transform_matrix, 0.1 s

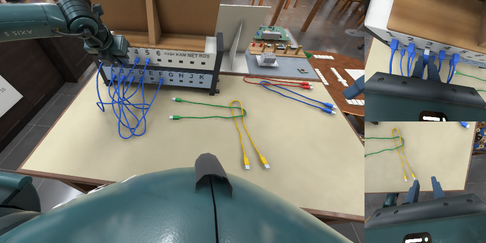R 379 -299 262, 17 3 -98, 18 -98 0, 31. L 574 287 160, 57 1 -82, 1 -100 0, 13. Base. Head 8 52. Camera 104 10 464, 61 9 -79, 14 -99 0
right matrix: 0.969 0.180 0.171 0.379 0.178 -0.984 0.029 -0.299 0.174 0.002 -0.985 0.262; gripper: 0.031
left matrix: 0.824 0.013 0.566 0.574 0.012 -1.000 0.005 0.287 0.566 0.002 -0.824 0.160; gripper: 0.013
base: 0.000 0.000 0.000
head: 0.140 0.908

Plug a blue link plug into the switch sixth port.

left matrix: 0.839 0.013 0.545 0.582 0.014 -1.000 0.002 0.286 0.545 0.006 -0.839 0.160; gripper: 0.000
